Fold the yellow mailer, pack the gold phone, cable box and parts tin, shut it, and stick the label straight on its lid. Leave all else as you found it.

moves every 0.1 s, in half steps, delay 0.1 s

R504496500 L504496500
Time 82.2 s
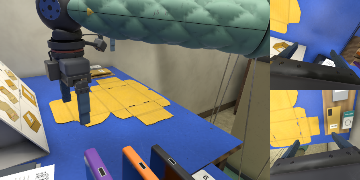C524 R463544475500600500440500580110e542483573 L463554338500600500559500420110e590499326

B496501495
B487503481
B476506463
B466509449
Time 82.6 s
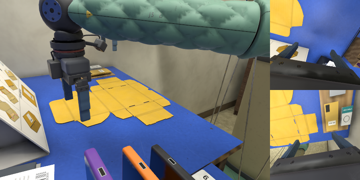C524 R469544487501600500445500583110e555483582 L462555351501600500555500417110e590499332

B460511439
B458510437
B459510439
B466508450
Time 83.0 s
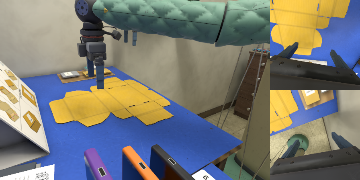C524 R495543522500600500458500591110e588482600 L467553389500600499541500409110e588499346

B477506464
B489503483
hold
hold
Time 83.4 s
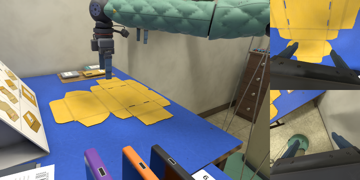C524 R509544537500600500466500594110e612484608 L470554406500600500534500406110e587498359

hold
hold
hold
hold
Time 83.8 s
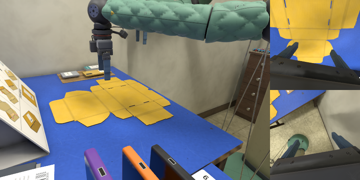C524 R509544538501600500466500594110e614483609 L470554407500600500534500406110e588499358

hold
hold
hold
hold
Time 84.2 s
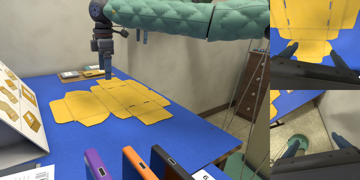C524 R509544538500600500466500594110e613483609 L470554407500600500534500406110e588499358

L506494499
L507492495
L507490487500498504500e488488495
L506490478499496506500e490480477
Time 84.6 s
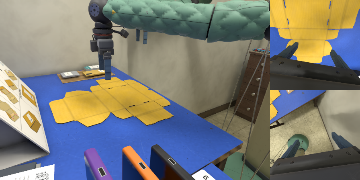C524 R509544538500600500466500594110e613483609 L470554406500600500534500406110e588499358

L509490471499496506500e491478465
L513490463500494504500e494476455
L520492458500492504500e499474444
L528494454499492506500e502470434
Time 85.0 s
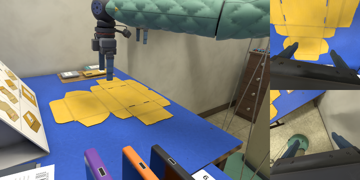C524 R509544538500600500466500594110e613483609 L472553400496600499538500407110e589496348

L538496453500492504500e506468428
L546504452500492500500e510466429
L553508450502492498500e512466429
L561512451502490498500e516466429
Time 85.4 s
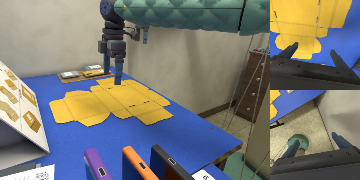C524 R509544538500600500466500594110e614483609 L480553390494600498543500410110e593491330

L562514453502490496500e518466435
L564516455503490494500e517468443
L560516461503492492500e516474455
L555514467503492492500e513480465
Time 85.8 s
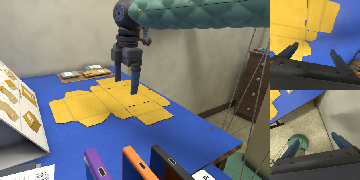C524 R509544538500600500466500594110e614483609 L492557381497600499549500413110e598484314

L542510478503494494500e508486479
L529506485e503490488
L515500493502498498500e496496502
hold
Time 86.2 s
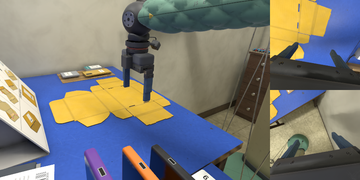C524 R509544538500600500466500594110e614483609 L499559377500600500552500415110e602480306

hold
hold
hold
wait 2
L506494499
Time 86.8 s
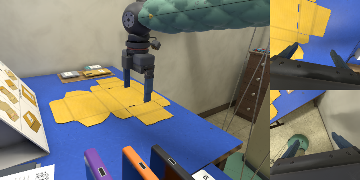C524 R509544538500600500466500594110e613483609 L500559376500600500553500415110e602480305

hold
hold
hold
R477506468500498500460 L502504500500500500460
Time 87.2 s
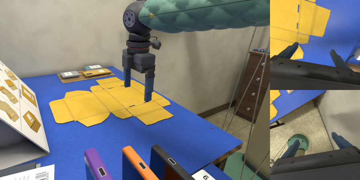C524 R509544538500600500466500594110e614483609 L500559376500600500553500415110e603480305

R449514435500494500460 L502510500500500500460
R429520411500492500460 L502518498500500500460
R424522405500492500460 L500518498500500502460
R424524405500494502460 L502516498500500502460
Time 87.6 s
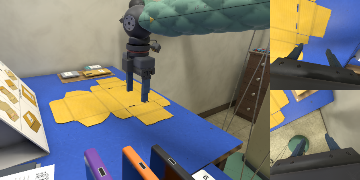C524 R497548525501600500462500593055e603491600 L500562377501600500553500415067e602481306

R424522403500492502460 L504514500500500502460
R424522403500492502474 L506514501500500500461
R424522405500492502500 L506516501
R426522405500492502500 L504518500
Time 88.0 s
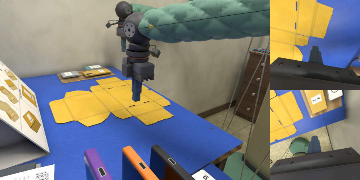C524 R480553504501600500457500590000e586501580 L500566377500600500553500415000e603482307

R424524405500492502500 L502518498
R422524401500494502500 L502516498
R424524405500494502500 L502516498
R424524405500492502500 L502516500
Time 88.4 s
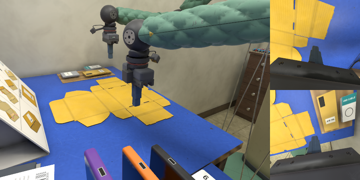C524 R464559484501600500453500588000e571506558 L500570376500600500553500415000e603484308

R424528407500492502500 L502516500
R435550418500494502500 L502516500
R455578440500496502500 L504516500e488504517
R475574464 L504512500
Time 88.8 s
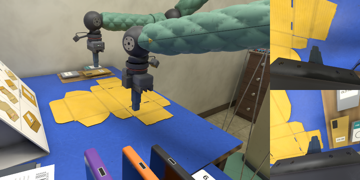C524 R448568466501600500448500586000e557506536 L500575376500600500553500415000e603486310

R493536487
hold
R506498505
hold
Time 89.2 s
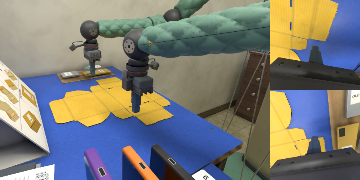C524 R446576463500600500448500585000e555507528 L500576377500600500553500415000e603486310

hold
hold
R504496498 L500500498
hold
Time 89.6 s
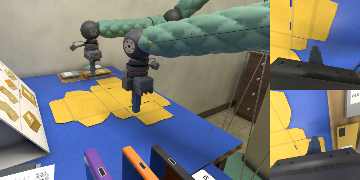C524 R446576463500600500448500585000e555507528 L500576376500600500553500415000e603486310

hold
hold
R504500500 L504500498
R504522500 L504520498
R504544498 L504542498
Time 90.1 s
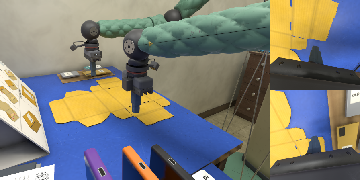C524 R446576464500600500448500585000e556507528 L500577376500600500553500415000e603487311

R502544498 L504544498500502500500
R502530498 L502532498
R502518498 L502520498
R506512501 L504512500
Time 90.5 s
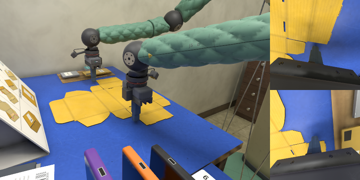C524 R446585463500600500448500585000e556509525 L500586376500600500552500415000e603490314

R516504503 L516506503
R527500508 L527502508
R535500511 L537502511
R535500511 L539502511e506506499
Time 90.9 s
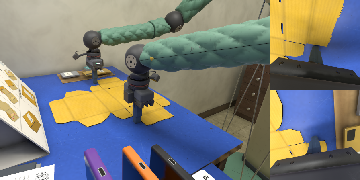C524 R448586464499600500448500585000e558510527 L502586377500600500552500415000e605491313

R535500509 L535504509e504504500
R533500511 L535502511
R535500511 L535502511500500500500
R535500511 L535502511
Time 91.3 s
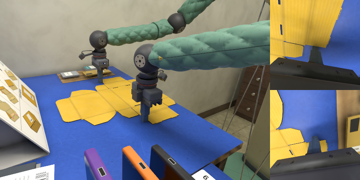C524 R455586466499600500448500585000e563512533 L509586379500600500552500415000e608491310

R535500509 L535504511
R535500511 L537504511
R533500511 L537504511
R533500509 L537504511
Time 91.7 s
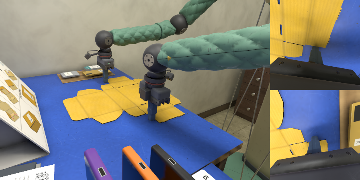C524 R462586469499600500448500585000e568514538 L515586381499600499552500415000e611492308

R535500509 L537504511
R535500511 L537504509e504506500
R535500511 L539504511
R535500511 L537504511
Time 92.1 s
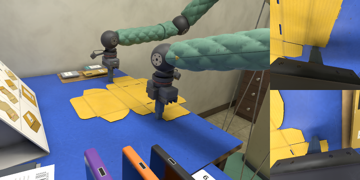C524 R468587471499600500448500585000e572515543 L521586383499600500552500415000e615493305

R535500509 L537504511
R535500509 L535504509
R535500511 L537504511
R535500511 L537504511
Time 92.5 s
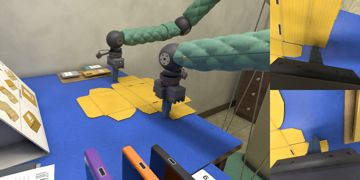C524 R475586473500600500448500585000e577517549 L529586386499600500552500415000e618495303

R535500511 L535504511
R531500509 L535504509e504504500
R522500506 L525504508
hold
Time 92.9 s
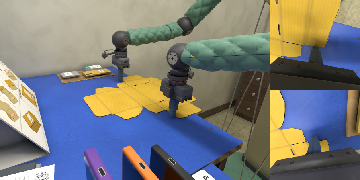C524 R481586475499600500448500585000e581517553 L535586388499600499552500415000e621495302

hold
hold
R524460504505492510540 L494470522500500498540
R549424512510482525540 L484440549500500498540
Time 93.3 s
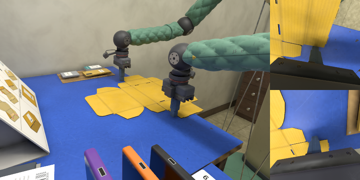C524 R483585476497600501446498584004e582517556 L535585389500600500552500415000e620495302

R574420523513472539540 L471436580500500500540
R594446528514468547540 L473464598500500500540e438506567
R606460529518466552500 L473482606500500500540e437512581
R604462527518466552500 L471488604500500502540e440512585
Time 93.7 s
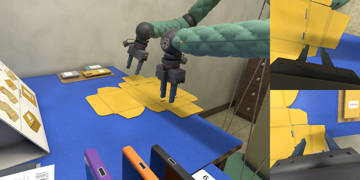C524 R501572481465593507435470569065e596509578 L529576409500600500552499415059e609496314

R602462523518466550500 L469496602500500502540e444514589
R609466522518464552500 L467502605502500500531e443514599
R603478515517464554500 L465510601e449514602
R604496505517462556500 L466518595e455514602
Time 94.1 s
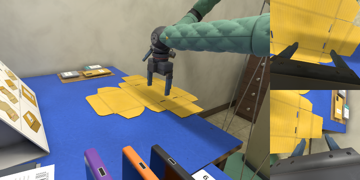C524 R522566486433574505437439547065e610500595 L522577430501600500552500415110e598498332

R597524490517462556500 L479530560500500502500
R590544478517464554500 L492536521
R587558468517464554500e562534485 L500534498
R582560463518466552500e548536478 L503524494
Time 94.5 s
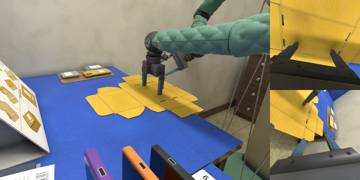C524 R541574483410543492456413524065e625502598 L519584438500600500552500415110e596501342

R580568461518464552500e539540469 L502518496
R574576456516466550500e528548458 L502516500
R551584446514468547500 L502518500
R516582435513472539500
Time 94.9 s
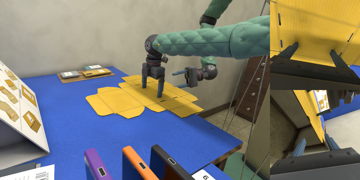C524 R555587475404515475483402507065e632509593 L519586438500600500552500415110e596502342

R468566433510480527500
R429544436507488517500
R437516460
R473504484
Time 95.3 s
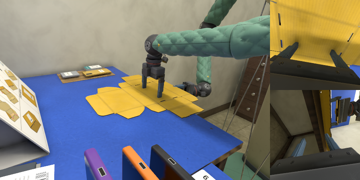C524 R545600461407499463501400500065e626522575 L519586438500600500552500415110e596502343

hold
hold
hold
hold
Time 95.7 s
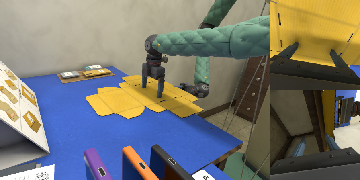C524 R545600461407500463500400500065e626522575 L519586438500600500552500415110e596502343

R499466508
R495434514
R487422507e487470535
R479428492e480480518
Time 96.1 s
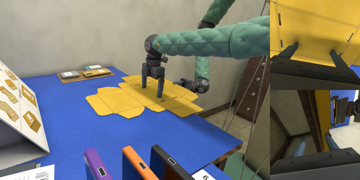C524 R544591463407501463499400499064e625518581 L519586438500600500553500415110e596502343

R462436477e476494502
R449452467498502504497e473506484
R439474461
R437492460498500502491
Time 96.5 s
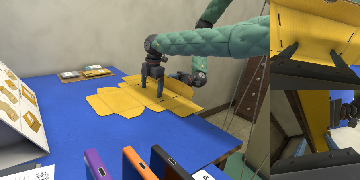C524 R536583458407500464500400500060e622517581 L519586438500600500553500415110e596502343

R447504465500500500500
R458506472500500500482
R477502486
R491500493502500498482
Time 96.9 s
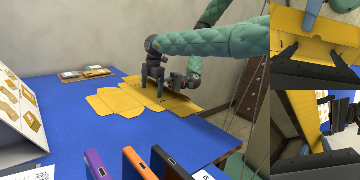C524 R527583453407499464501400501037e617521574 L519586438500600500553500415110e596502343

R490500495502500498500
hold
hold
R494496495
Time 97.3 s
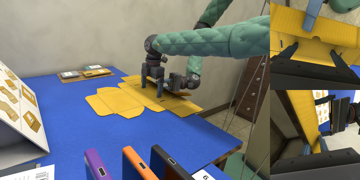C524 R526583452407499463501400501026e617521574 L518586438500600500553500415110e596502343

R494496495502500498492
hold
R494494495502500500504
hold
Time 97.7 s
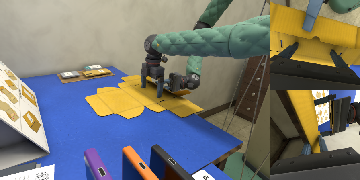C524 R526583452407500463500400501023e617521574 L518586438500600500553500415110e596502343

hold
hold
hold
hold
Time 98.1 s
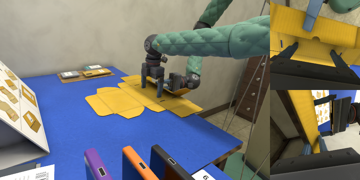C524 R526583452407500463500400500023e617521574 L518586438500600500553500415110e596502343

L508512495502500500460
L516474479506490501460
L524434458514476501460e532498433
L530420430526458502460e563504399
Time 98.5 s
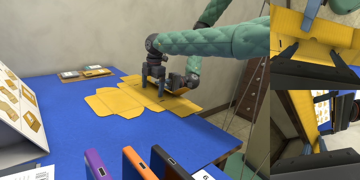C524 R525583452407500463500400500022e616521574 L520582436500600502558502418097e597502340

L538436415532446503469e590516393
L543450403534438503500e612524395
R504498498500500502500 L540454405534436503500e619524406
R504492496493500511500 L536456405534436503500e624520413
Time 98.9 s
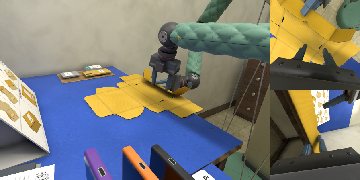C524 R525583452407499464501400500021e617521574 L528569416491596525586520454056e622506313

R509486491486500521500 L534456405534438503500e625514421
R511482487484500527500 L535456403534438503500e629510427
R513482485483500529500 L535456401534438503500e632506435
R513482487483500529500 L535456399536438503500e631502443
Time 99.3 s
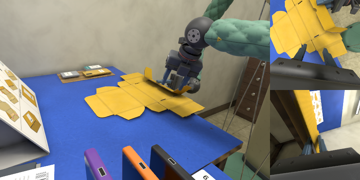C524 R527580450408483464515402509021e616523570 L534561398477589538596527496056e642508300

R513480487483500529500 L535454401536438503500e629496451
R513480487481500528500 L535458403536438499500e620494460
R515480487481500528500 L528466412539444493500e603492471
R515482487483500529500 L518484433546456482500e568492482
